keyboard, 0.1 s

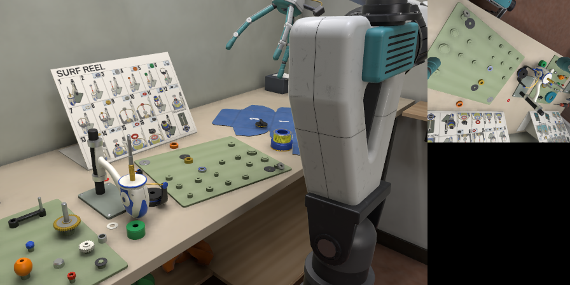R 127 189 999, -43 83 -34, -63 -55 -54, 175, tips 0 -96 200, 83 48 200, -83 48 200. Camera 486, 0 39 92, 100 -1 0

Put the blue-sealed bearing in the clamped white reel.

> a12 f2 s9 i1 q3 l1
